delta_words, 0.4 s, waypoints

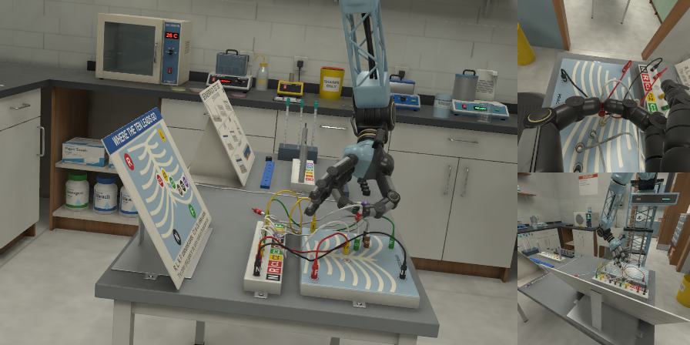R 242 374 1269, -17 64 -75, -99 -13 11, 3, tips 0 -16 158, 30 97 175, 0 10 161, -30 97 175. Camera 1298, 2 24 97, 100 -9 0

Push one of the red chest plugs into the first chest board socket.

R left 13 down 24 near 53 tipnear 10 ccw 8 tipleft 1 close 3t500518489i500498501m500472480r500499501
